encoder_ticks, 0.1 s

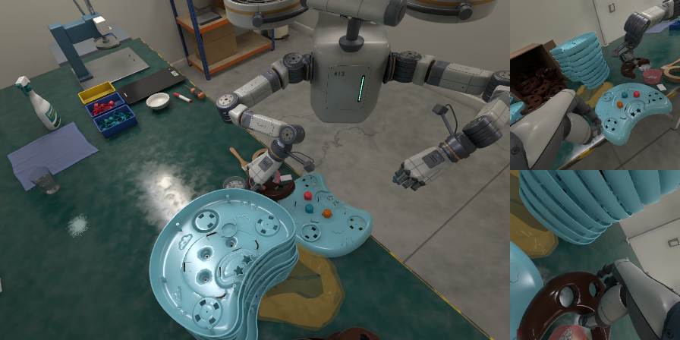R joints 75 52 -78 116 46 -115 88, 423 -269 121, -20 -22 -95, 75 -67 0, 50, tips 15 2 125, 15 90 126, 6 45 63, -10 42 56, -22 41 51. L joints 96 61 -89 97 -55 59 159, 447 131 221, -16 -29 -94, -58 80 -15, 0, tips 15 -39 124, 17 -51 125, 6 -44 69, -10 -41 61, -21 -40 55. Torso joints 519. Camera 1032 -115 904, -64 -18 -74, -15 98 -10
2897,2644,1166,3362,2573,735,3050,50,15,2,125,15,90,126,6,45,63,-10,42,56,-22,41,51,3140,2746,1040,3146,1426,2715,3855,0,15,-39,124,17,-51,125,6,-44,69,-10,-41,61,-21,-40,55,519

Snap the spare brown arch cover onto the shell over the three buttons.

3030,2517,1002,3294,2700,733,3228,36,16,18,126,16,74,127,6,45,63,-10,42,56,-21,41,51,3142,2746,1041,3145,1427,2717,3855,0,15,-43,123,18,-48,124,7,-44,68,-11,-41,60,-21,-40,55,518
